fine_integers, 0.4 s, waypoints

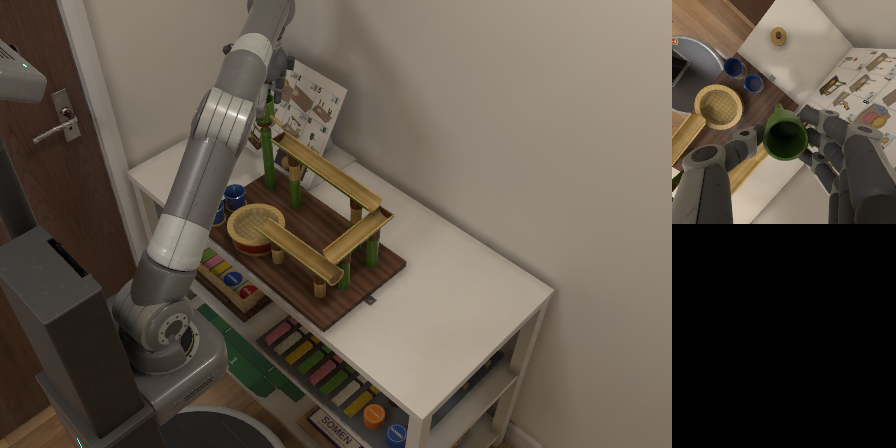R 613 317 308, -3 17 -98, 79 61 8, 50, tips 0 -36 176, 30 29 178, 0 37 179, -30 30 178. Base. Camera -287 -853 1371, 49 50 -71, 71 -70 0
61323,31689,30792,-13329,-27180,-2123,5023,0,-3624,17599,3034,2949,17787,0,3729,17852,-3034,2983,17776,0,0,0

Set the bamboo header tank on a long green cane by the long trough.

61483,31631,30254,-13387,-27254,-1724,3550,0,-3116,17498,3034,2912,17790,0,3029,17752,-3034,2959,17780,14,1,-5
